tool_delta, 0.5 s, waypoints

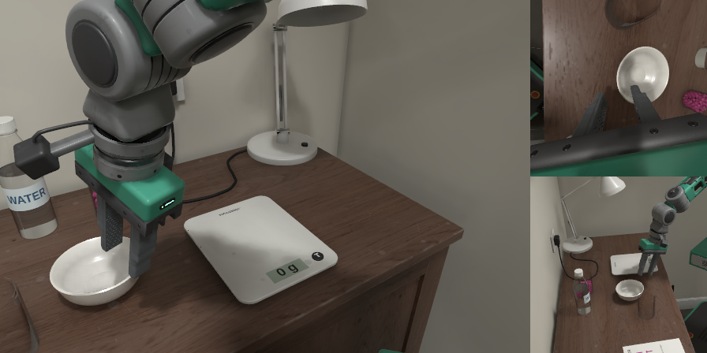R -167 308 366, -25 95 19, -76 -31 57, 40. Camera 411, 0 49 87, 100 0 0

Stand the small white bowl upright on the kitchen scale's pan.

R501501555499501501500
